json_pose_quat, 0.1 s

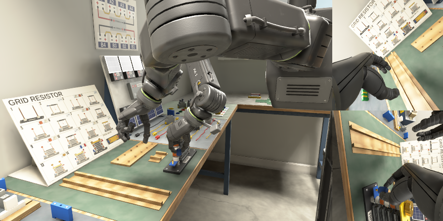R 373 96 91, 14 -43 -89, 86 50 -11, 5, tips 13 26 104, 13 50 105, 6 37 53, -8 35 48, -18 34 43. L 453 223 163, 0 0 -100, -100 1 0, 46, tips 13 -10 104, 20 -68 105, 6 -69 105, -8 -34 55, -18 -32 50. Base. Camera 133 766 378, 38 -90 -22, -92 -38 -2
{"right": {"position": [0.373, 0.096, 0.091], "rotation": [0.170, 0.474, 0.850, -0.156], "gripper": 0.005, "thumb": [0.013, 0.026, 0.104], "index": [0.013, 0.050, 0.105], "middle": [0.006, 0.037, 0.053], "ring": [-0.008, 0.035, 0.048], "little": [-0.018, 0.034, 0.043]}, "left": {"position": [0.453, 0.223, 0.163], "rotation": [0.001, -0.704, 0.710, 0.001], "gripper": 0.046, "thumb": [0.013, -0.010, 0.104], "index": [0.020, -0.068, 0.105], "middle": [0.006, -0.069, 0.105], "ring": [-0.008, -0.034, 0.055], "little": [-0.018, -0.032, 0.050]}, "base": [0.000, 0.000, 0.000]}

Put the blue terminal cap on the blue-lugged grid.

{"right": {"position": [0.402, 0.082, 0.075], "rotation": [0.173, 0.469, 0.852, -0.154], "gripper": 0.000, "thumb": [0.014, 0.039, 0.100], "index": [0.015, 0.038, 0.100], "middle": [0.006, 0.038, 0.053], "ring": [-0.008, 0.035, 0.047]}, "left": {"position": [0.454, 0.222, 0.163]}}
